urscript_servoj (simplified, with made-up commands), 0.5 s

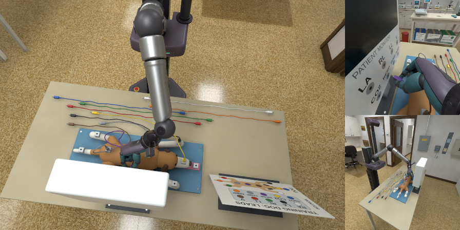R joints -8 57 9 68 110 -58 -20, 751 14 206, 58 -4 -81, -7 -100 0, 1, tips 20 34 125, 16 56 126, 7 45 62, -11 43 56, -22 42 51. Torso joints 756. Base. Camera 920 159 1079, -44 0 -90, -12 99 5
servoj([-0.1448, 0.9898, 0.1631, 1.1908, 1.9257, -1.0159, -0.3430])
rq_move(251)
set_thumb([0.020, 0.034, 0.125])
set_index([0.016, 0.056, 0.126])
set_middle([0.007, 0.045, 0.062])
set_ring([-0.011, 0.043, 0.056])
set_little([-0.022, 0.042, 0.051])
set_torso([0.756])
set_base([0.000, 0.000, 0.0000])

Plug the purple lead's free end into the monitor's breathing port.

servoj([-0.1436, 0.9929, 0.1626, 1.1886, 1.9238, -1.0118, -0.3415])
rq_move(255)
set_thumb([0.016, 0.044, 0.122])
set_index([0.018, 0.046, 0.123])
set_middle([0.007, 0.045, 0.063])
set_ring([-0.011, 0.042, 0.057])
